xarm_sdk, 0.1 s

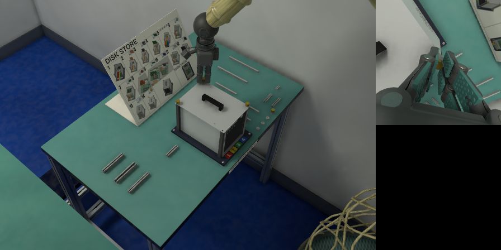R 747 -438 188, 1 0 -100, 9 -100 0, 11. Base. Camera 699 627 1187, 6 -63 -77, -99 -10 0
arm.set_servo_cartesian([747.4, -437.9, 187.8, 179.8, -0.4, 5.1])
arm.set_gripper_position(80)
base.move(0.0, 0.0, 0.0)

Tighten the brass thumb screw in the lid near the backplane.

arm.set_servo_cartesian([747.6, -438.6, 188.4, 179.9, -0.3, -14.6])
arm.set_gripper_position(68)
